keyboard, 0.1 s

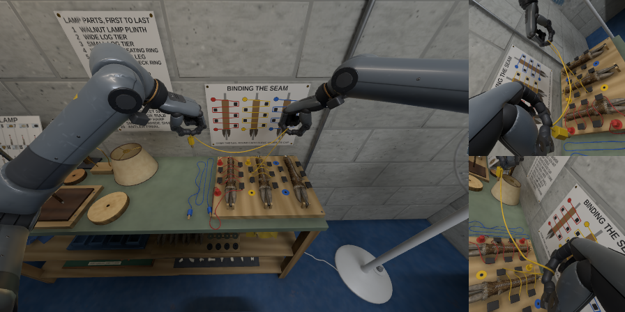R 185 274 439, 0 100 0, -72 0 69, 0, tips 16 40 107, 24 49 108, 6 45 63, -14 43 56. L -128 248 401, -8 96 26, -87 6 -49, 0, tips 17 -40 108, 24 -50 109, 6 -45 63, -14 -43 56. Base. Head 0 40. Camera 1287, 0 64 77, 100 0 0

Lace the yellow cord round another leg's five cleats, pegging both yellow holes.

R> d1 r1
